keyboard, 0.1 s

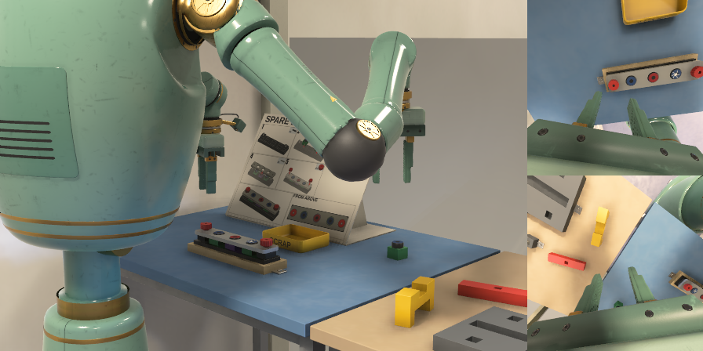R 226 261 1377, 2 100 -1, -100 2 3, 44. L -129 347 1721, -1 100 -1, 36 -1 -93, 44. Base. Camera 496, 0 18 98, 100 1 0

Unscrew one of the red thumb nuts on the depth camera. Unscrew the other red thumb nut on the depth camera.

R> a16 f1 w15 q2 L> f9 e5
